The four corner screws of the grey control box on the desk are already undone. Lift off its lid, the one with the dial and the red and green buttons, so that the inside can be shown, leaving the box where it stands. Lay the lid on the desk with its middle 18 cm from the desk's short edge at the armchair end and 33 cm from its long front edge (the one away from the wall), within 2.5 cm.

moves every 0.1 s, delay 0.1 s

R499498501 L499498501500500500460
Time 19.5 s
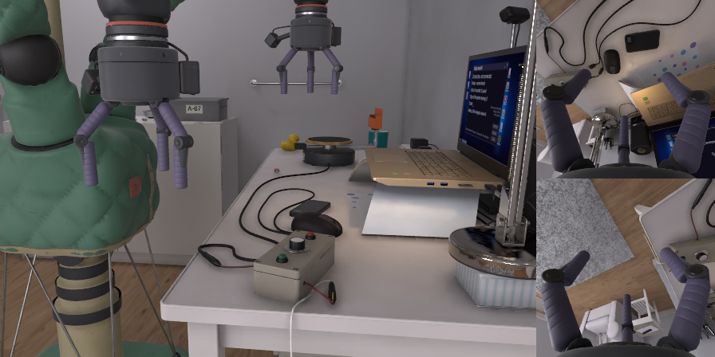C513 R464530373500600500512500599102e406422419 L520509482500600500512500599102e456428540

R503499505501501499500 L495502496498498500460
R510501511504502499500 L489508488495494499460
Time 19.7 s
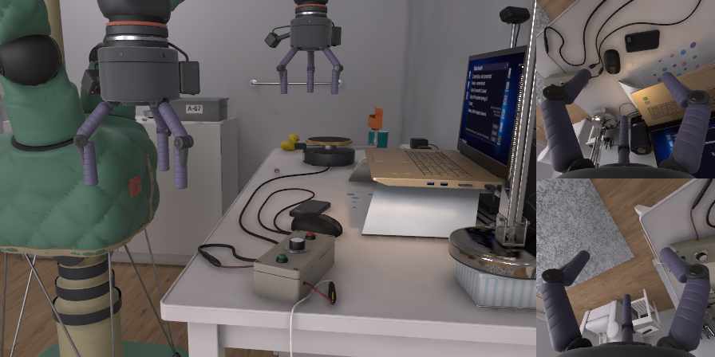C513 R464530373500600500512500599102e406422419 L520509482500600500512500599102e456428540

R519504518507504498500 L480516478492490498500
R527506524509505497500 L474522469489486497500
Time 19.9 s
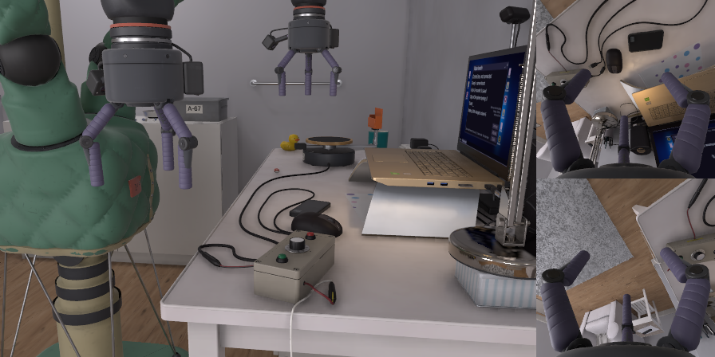C513 R466530374501600502513498599102e406422419 L519510480500600497508503600100e456428540

R533508529511506496500 L469527462486483496460
R537510533513507496500 L467530458485481496460
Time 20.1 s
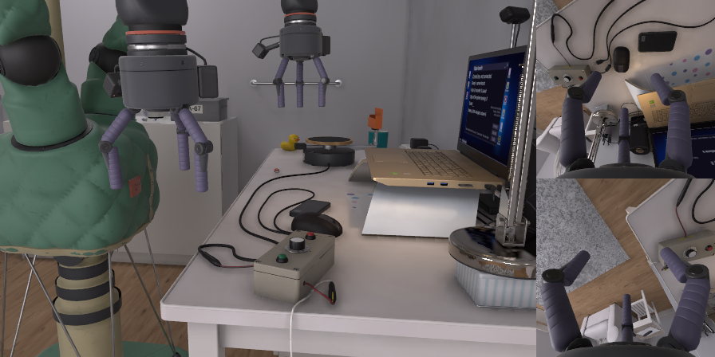C513 R471532378502600508516492598102e409424418 L514515475503600491500509600068e454426540

R539511535514508496500 L467532456484480496460
R540512535514508496500 L468533455484480497462
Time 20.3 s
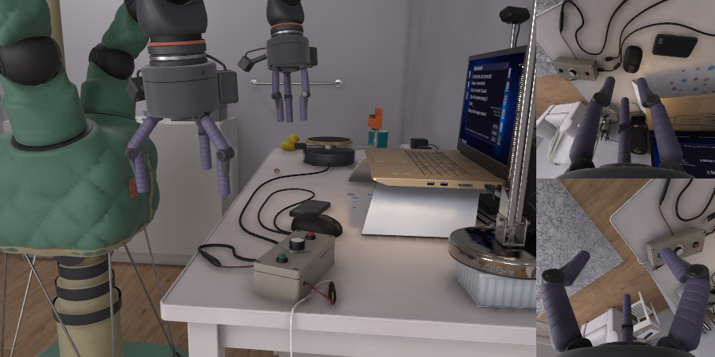C513 R477533384505599515520484597102e412426418 L509520467506598484490517598034e452425539

R540513536514508495500 L470534455484480497500
R539514536514508495500 L471535456483481496500
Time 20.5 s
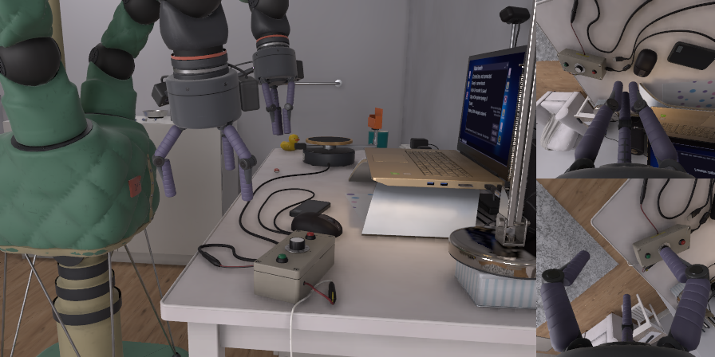C513 R484536389508597523524476594102e416429417 L504526460511597476479526594003e450425537

R539515536515508495500 L474536456483480496500
R539515535514508495500 L476537456484480496500
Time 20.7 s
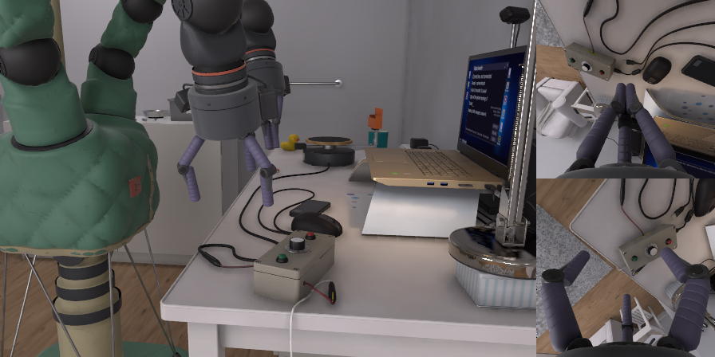C513 R491538395511595530528468591102e420432416 L499532452516594469469534589002e449426533

R536515532514508495500 L481537456484481496500
R533515529512507495500 L485537459485482496500
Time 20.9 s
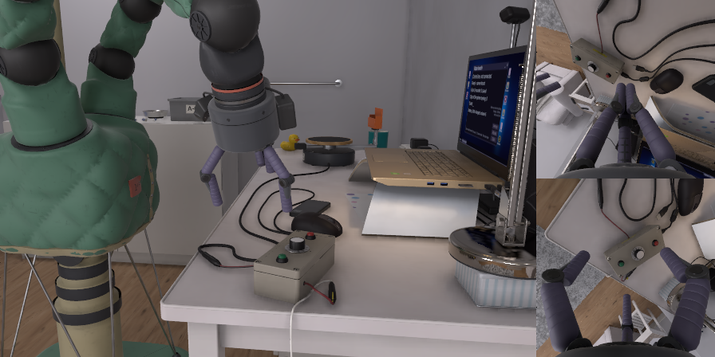C513 R498541401515592537531460586102e424436416 L496538445522590463460542581002e448428529

R529514526511506496500 L489536462486484496500e486544476
R526513523510505496500 L494534467487485497500
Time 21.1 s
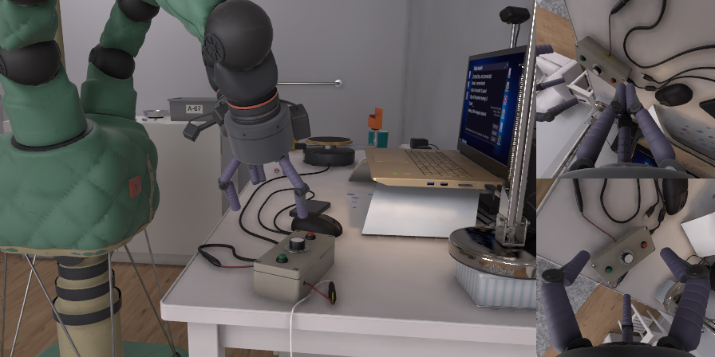C513 R502543404518589542533455583102e427440415 L494543440526588460454548575002e447433524

R522512520509505497500 L499531473488487497500
R518510517507504497500 L503525479490489498500
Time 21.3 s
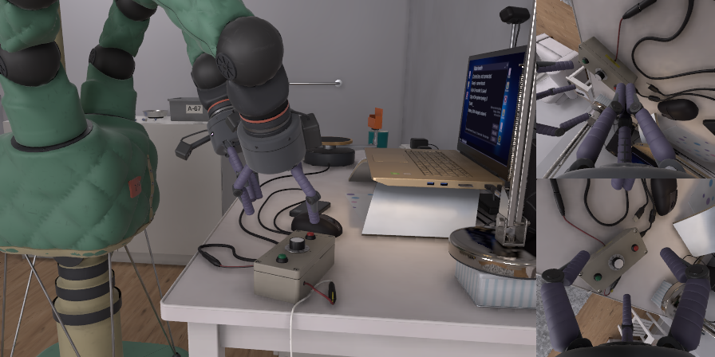C513 R508547409522585547535448578102e430443415 L493551432532583455448555565002e444441520

R513507513505504498500 L504518486493492498500
R507504508 L504509493495495498500
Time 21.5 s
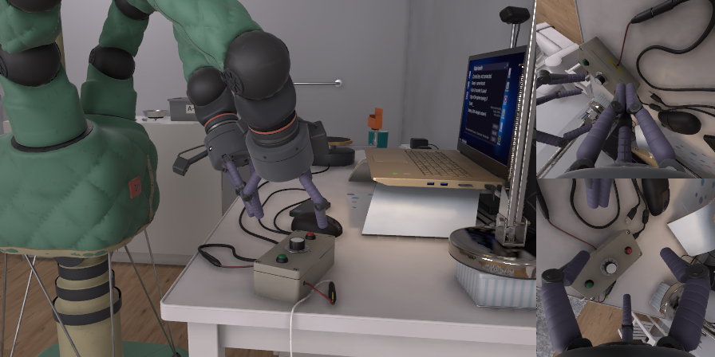C513 R511549412524583550536444575102e432446415 L493556429536581453444559559002e442449519

L502503498
L501499500499499499500
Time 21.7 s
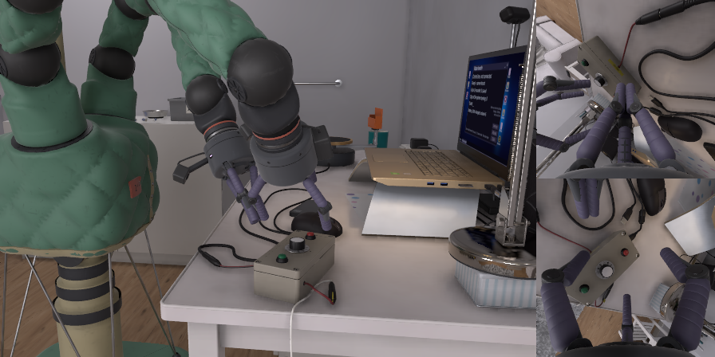C513 R512550413525582551537443573102e433448415 L494557427538579452443561556002e440454518

hold
hold
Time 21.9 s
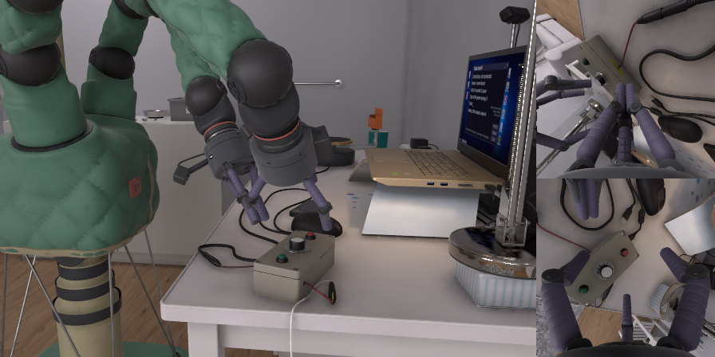C513 R512550413525582551537443573102e433448415 L494557427539579452443561555002e440455519

hold
hold
hold
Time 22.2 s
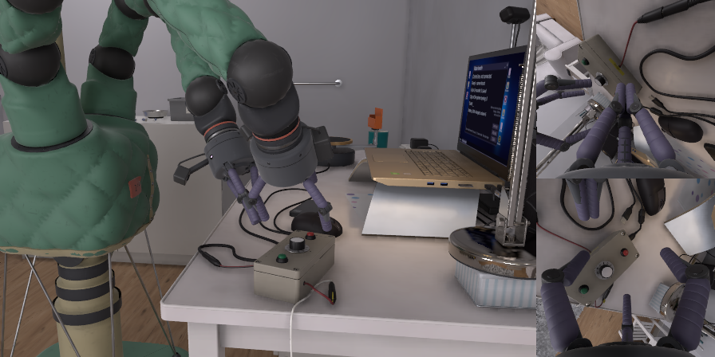C513 R512550413525582551537443573102e433448415 L494558427539579452443561555002e440455518

R499497502 L499498502
R499496502 L498497502
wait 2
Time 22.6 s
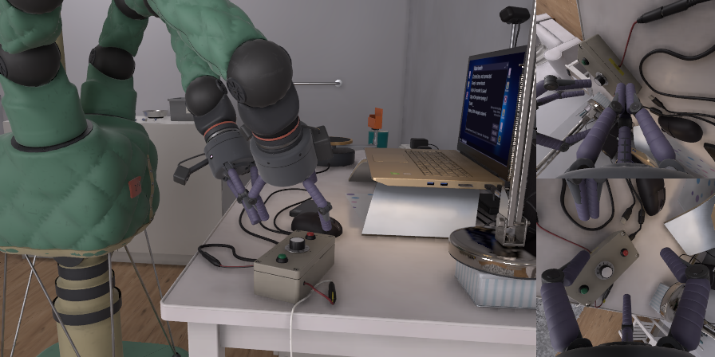C513 R512549413525582551537443573102e433448415 L494557427539579452443561555002e440455518

hold
hold
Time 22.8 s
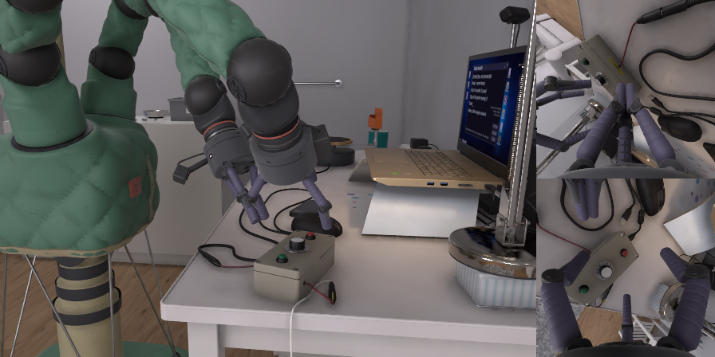C513 R512549413525582551537443573102e433447415 L494557427539579452443561555002e439455519

R498507501 L503506497
R497516501500500499500 L507513493
R497525502 L510520489
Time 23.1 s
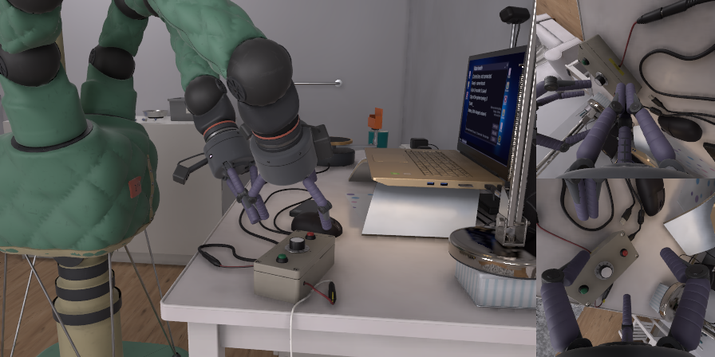C513 R512549413525582551537443573102e433448415 L494557427539579452443561555002e440455518

R498526501 L511521488
R499522501 L510519489
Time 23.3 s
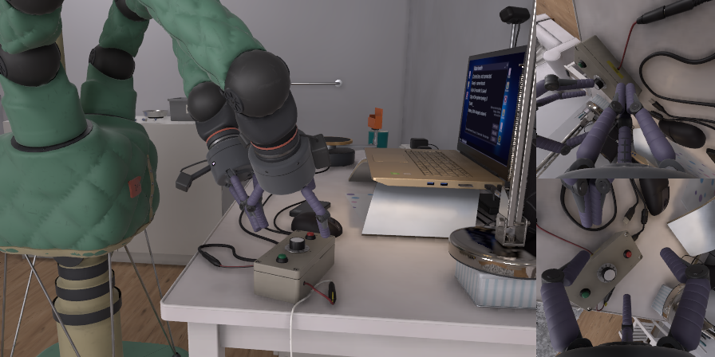C513 R512554413526582551536443573102e434450414 L496561425538579452443561555002e441458516

R499515501 L508515491
R499509501 L504509495
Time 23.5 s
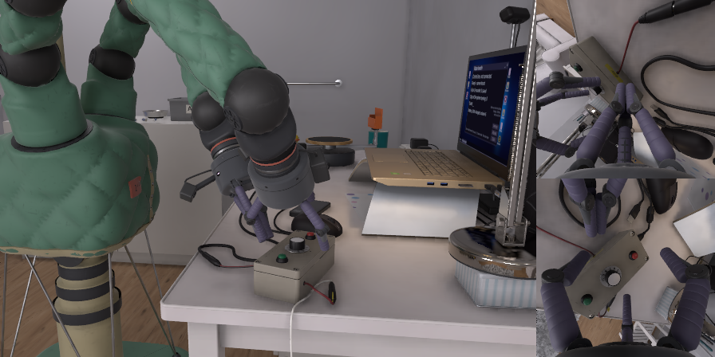C513 R511557413526582552536442573102e435453413 L497564424538579452443561555002e443462514

hold
hold
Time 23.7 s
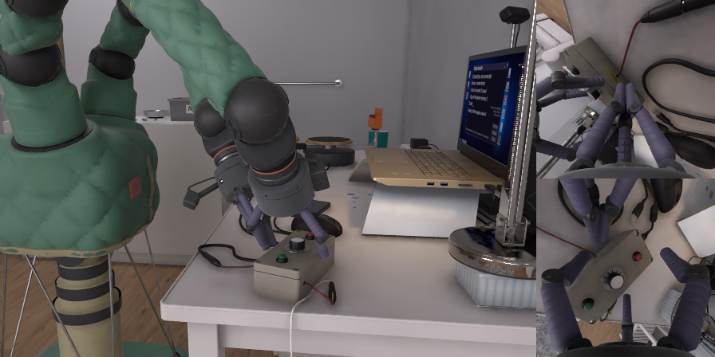C513 R511561413526582552536442573102e435454413 L499567422539579452443561555002e443464512

R499498501500499500500
hold
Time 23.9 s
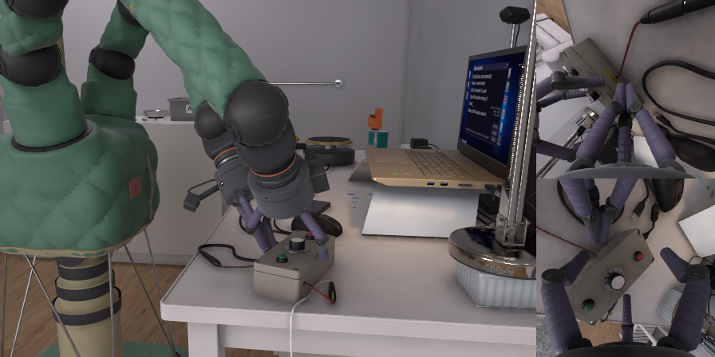C513 R511561413526582551536442573102e435454413 L499568422539579452443561555002e443465512

hold
hold
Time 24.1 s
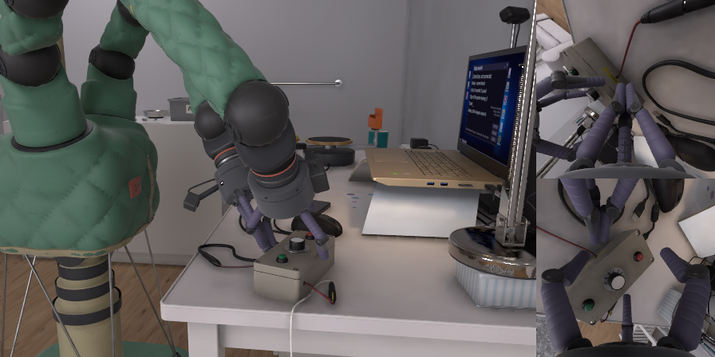C513 R511561413525582552536442573102e436455413 L499568422539579452443561555002e443465512

R499498502500500500467 L501498500
L503499499
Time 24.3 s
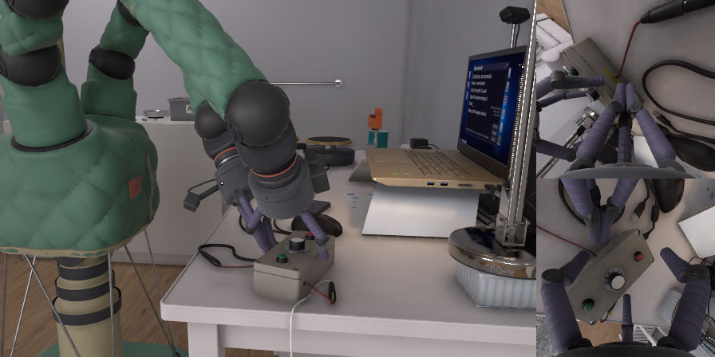C513 R511561413525582552536442574102e436455413 L499568422539579452443561555002e443465512

L504499499
L503499499
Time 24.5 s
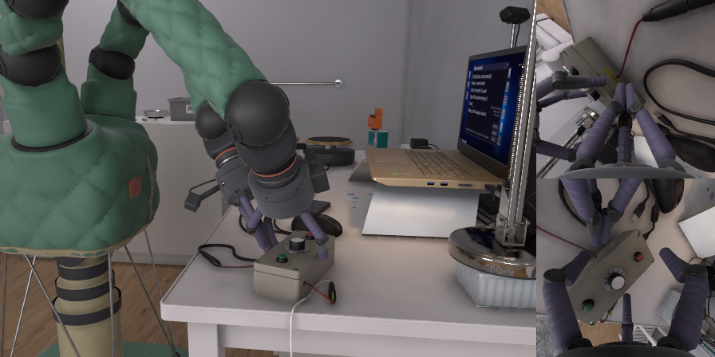C513 R511561413525582552536442573096e436455413 L500568421539579452443561555002e444465512

R498499502 L502498500
R497499503500500500500 L501498500
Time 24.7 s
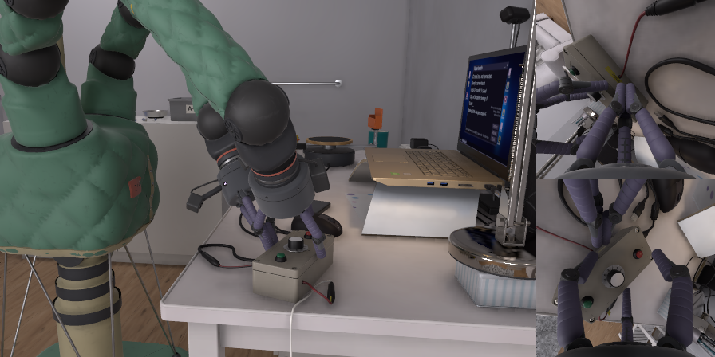C513 R512561413526582551536442574083e436454413 L500568421539579452443561555002e444465512

L501499501
L500500501
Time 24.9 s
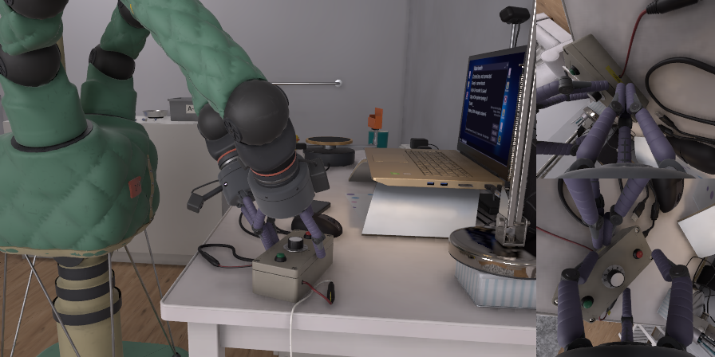C513 R511561413526582551536442574083e435454413 L501568421539579452443561555002e445465511

R497498502
R498496502 L500501501
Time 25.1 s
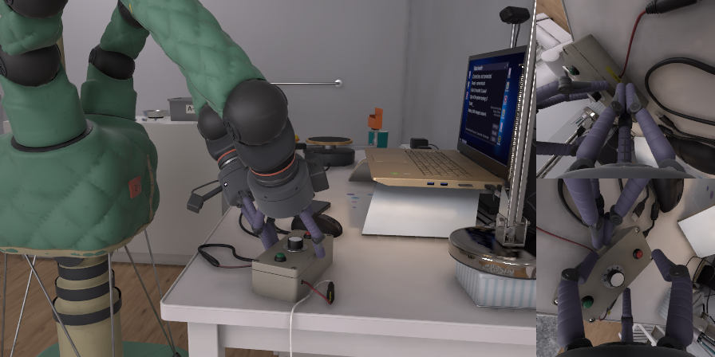C513 R511561413526582551536442574083e435454413 L501568421539579452443561555002e445466511

R498494502
R498491502
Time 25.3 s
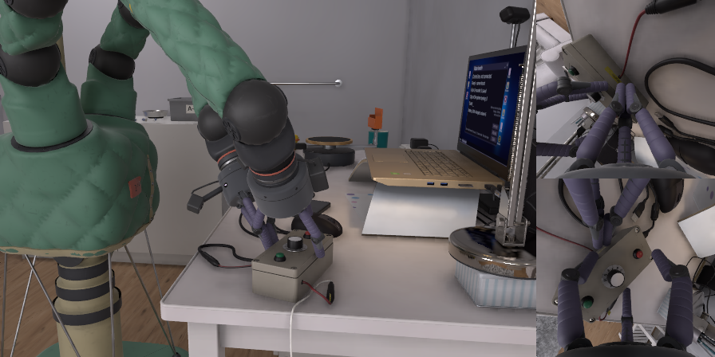C513 R511561413526582551536442574083e435454413 L501568421539579452443561555002e444466511

R498489502
R498487501
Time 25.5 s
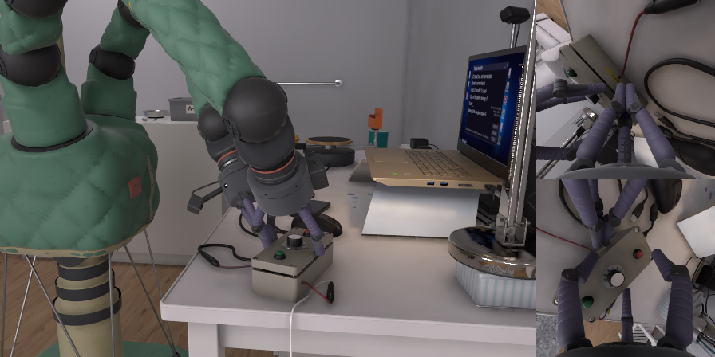C513 R511560413526582551536442574083e435453413 L501568421539579452443561555002e444466511

hold
L499498501
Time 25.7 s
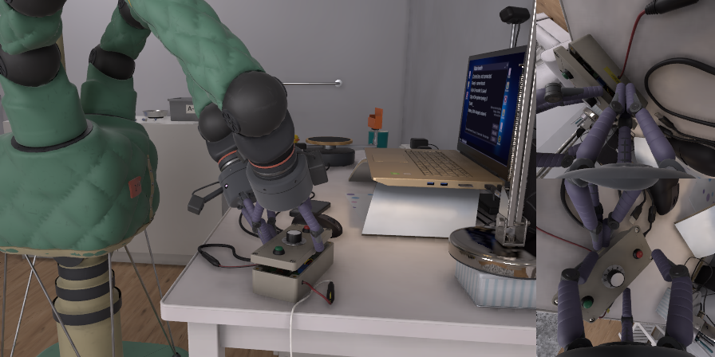C513 R511558413526582552536442574083e435452413 L501569421539579452443561555002e445466511

hold
R500497501
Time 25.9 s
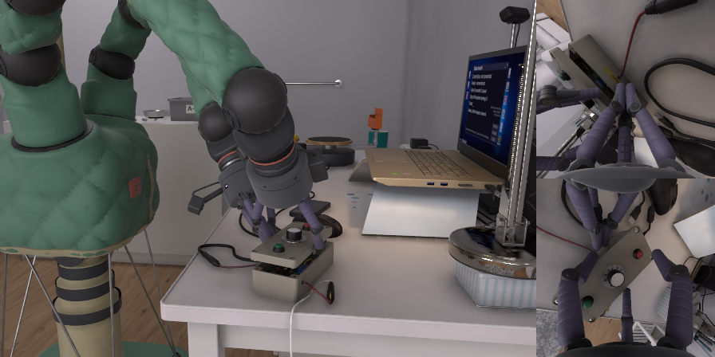C513 R511557413526582552536442574083e434452413 L501569421539579452443561555002e445466511

hold
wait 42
R509492504500502500500 L493492507
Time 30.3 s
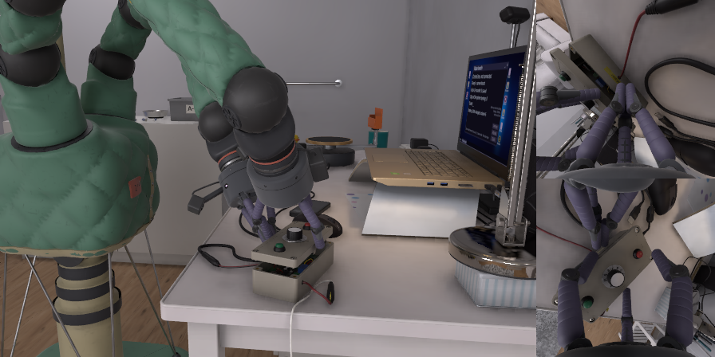C513 R511557413526582552536442574083e434452413 L501569421539579452443561555002e445466511

R519487507499504500500 L488486513
R533484511499506501500 L483477521
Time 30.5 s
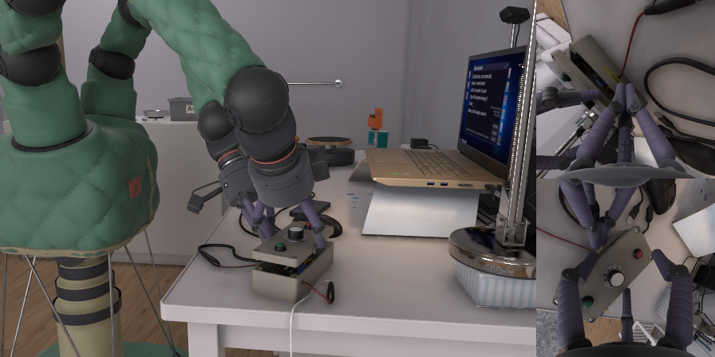C513 R512556414526582552536442573083e435452414 L500568421539579452444561555002e444466512

R541486513498508501500 L481473527
R548491514498509501500 L481469530e485472527
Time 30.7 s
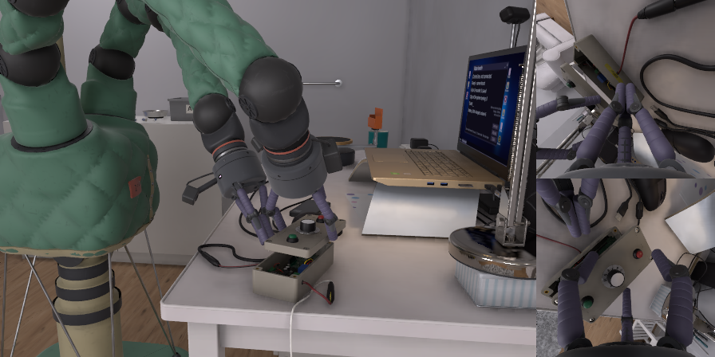C513 R518554415527582550539443572083e436451415 L497564425539578452444562555002e442463515

R550495514498510500500 L482468532e485471529
R551497514498510500500 L484468532
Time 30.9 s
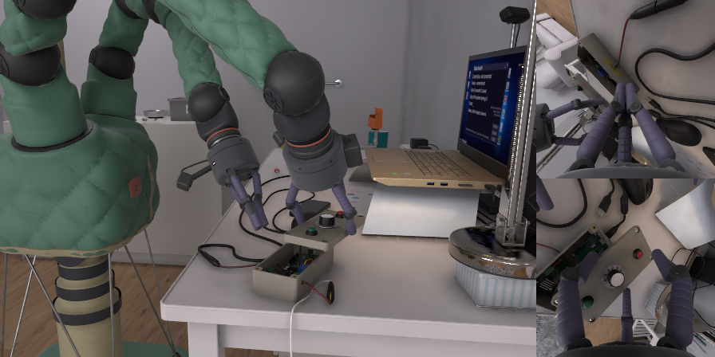C513 R524553417528583548543444571083e440453418 L495560429539578452444562555002e440458519

R551499515498511500500 L485470531
R550503515498511501500 L487473528
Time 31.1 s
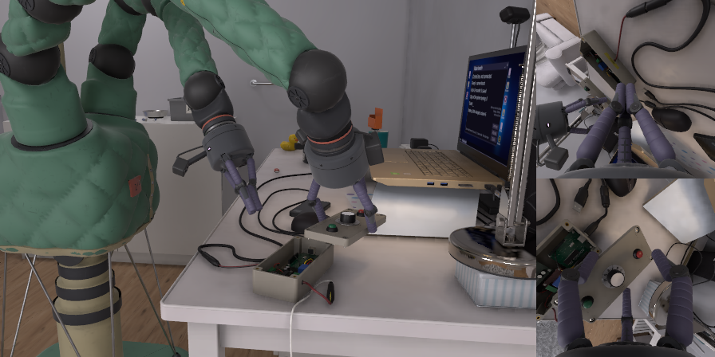C513 R535553420531584545548445569083e445456420 L492554435539578452444562555002e437453525

R547507514498510500500 L489476524
R536518511499507500500 L491480520
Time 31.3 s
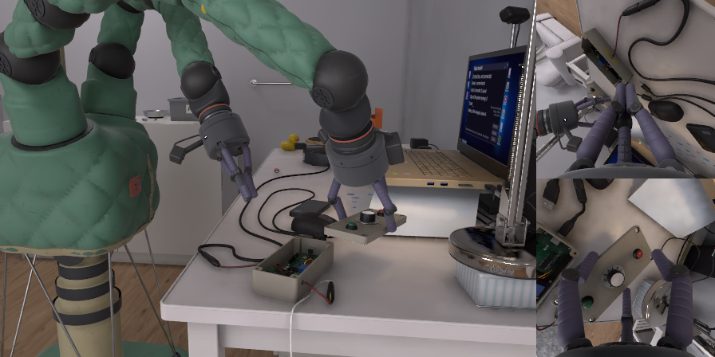C513 R543553422533584542553446566083e449459423 L490549439539578452444562555002e434449529

R523528507 L493485515
R510533503 L495491510
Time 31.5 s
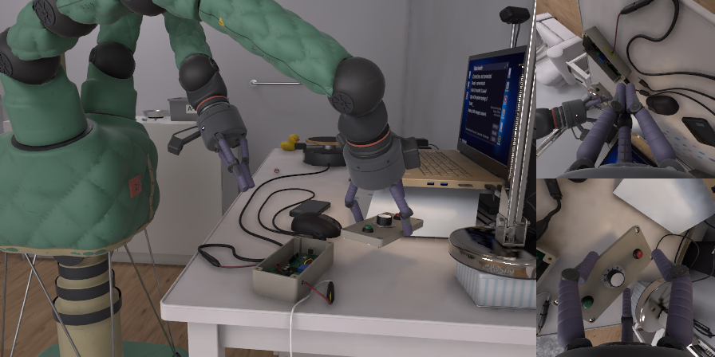C513 R550556424534585541555447564083e453465426 L489546442539579452444562555002e433445533

R503530501
R499522500
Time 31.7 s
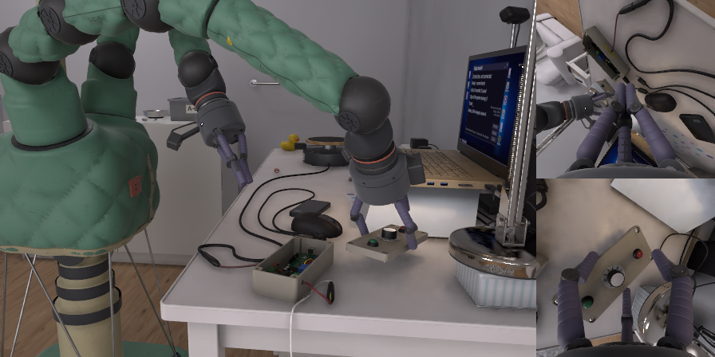C513 R551563424535585541556447564083e456471427 L488545444539579452444561555002e432443535

R499515501
R498508501
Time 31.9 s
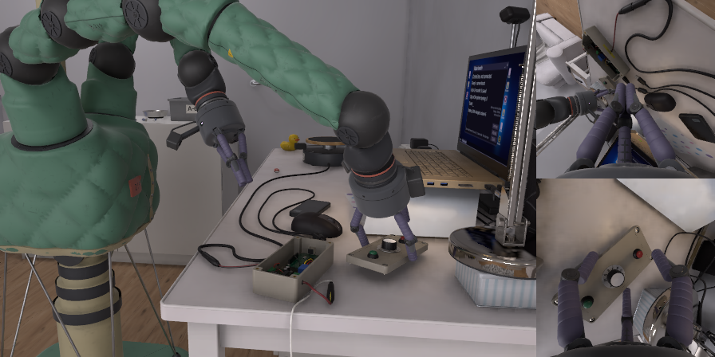C513 R551567424535584541555446564083e457474426 L488545444539579452443561555002e432443535

L499498501
hold
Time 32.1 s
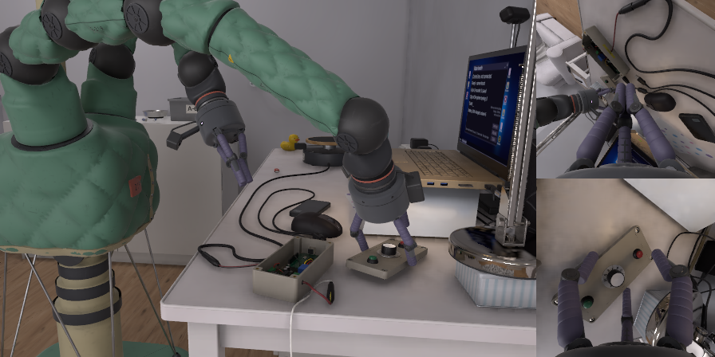C513 R552568424535584540555446564083e457475426 L488545444539579452443561555002e432443535

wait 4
R499498501500500500519 L499498501500500500540
L499498501500500500540
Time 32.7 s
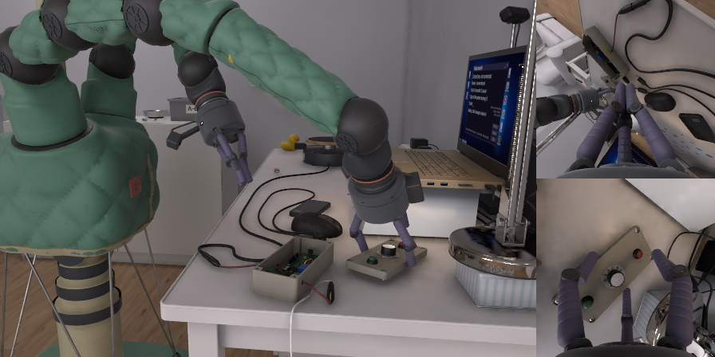C513 R551568424535585540555447564083e457476426 L488545444539579452443561555002e432443535

L499498501500500500540
L499499501500500500540
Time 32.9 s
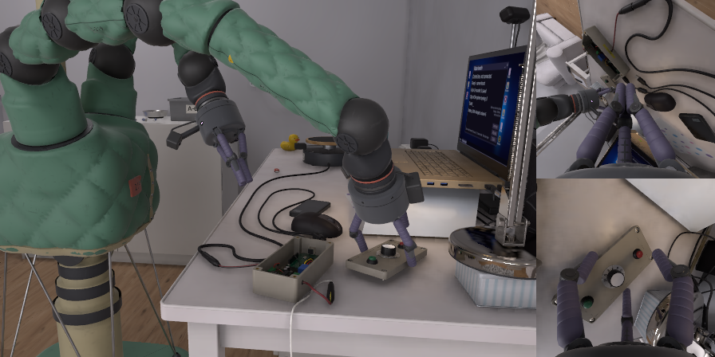C513 R551568424535585540555447564089e457476426 L488545444539579452443561555002e432443535

L499498501500500500540
L499498501500500500540
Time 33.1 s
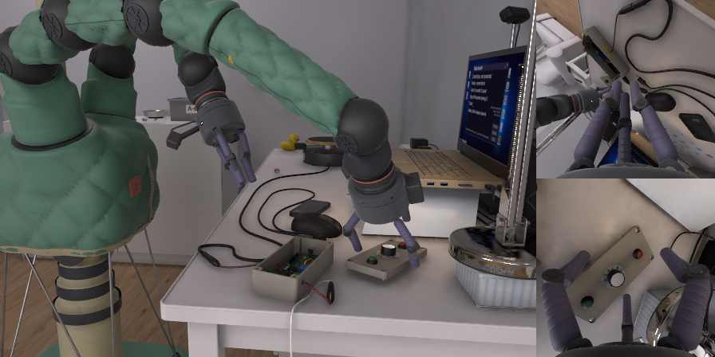C513 R551568424535585540555447564102e457476426 L488545444538579452443561555024e432443535

L500498501500500500540
L499498501500500500540
